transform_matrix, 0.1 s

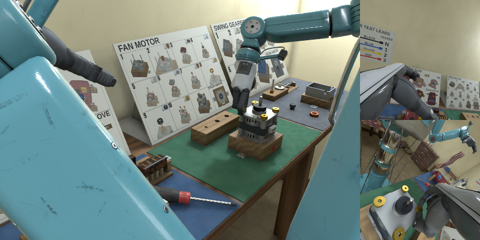R 460 -193 106, 0 -1 -100, -31 95 -1, 4, tips 15 33 106, 20 59 108, 6 44 63. L 357 351 372, 32 -80 -50, -95 -30 -13, 96, tips 15 12 123, 21 -106 124, 4 -106 125. Base. Camera 6 528 484, 62 -65 -43, -72 -69 2
right matrix: -0.950 -0.313 0.000 0.460 -0.313 0.950 -0.006 -0.193 0.002 -0.006 -1.000 0.106; gripper: 0.004; thumb: 0.015 0.033 0.106; index: 0.020 0.059 0.108; middle: 0.006 0.044 0.063
left matrix: 0.048 -0.946 0.321 0.357 -0.513 -0.300 -0.805 0.351 0.857 -0.126 -0.499 0.372; gripper: 0.096; thumb: 0.015 0.012 0.123; index: 0.021 -0.106 0.124; middle: 0.004 -0.106 0.125
base: 0.000 0.000 0.000

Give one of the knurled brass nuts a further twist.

right matrix: -0.993 -0.117 0.002 0.460 -0.117 0.993 0.002 -0.194 -0.002 0.001 -1.000 0.106; gripper: 0.000; thumb: 0.019 0.050 0.096; index: 0.022 0.041 0.096
left matrix: 0.048 -0.946 0.321 0.357 -0.513 -0.300 -0.804 0.351 0.857 -0.126 -0.500 0.372
